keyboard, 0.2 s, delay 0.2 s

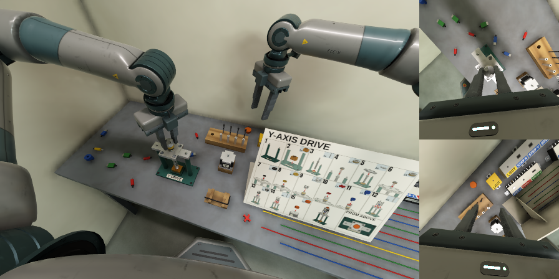R 193 391 471, 0 100 0, 36 0 -93, 61. L -136 411 329, -10 99 11, 75 0 67, 29. Base. Head 9 50. Camera 1397, 0 77 64, 100 0 0

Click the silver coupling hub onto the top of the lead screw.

L> r1 x29
